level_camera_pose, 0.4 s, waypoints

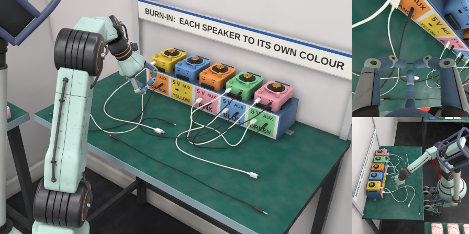R -97 729 1307, 43 89 16, 73 -24 -64, 19, tips 0 -17 132, 15 9 133, -15 9 132. Base. Camera 828, 0 54 84, 100 -1 0
R476682577543589516573476436019t500500500i500500500m500500500 B500500500

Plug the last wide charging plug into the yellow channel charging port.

R477693556539592498541481411019
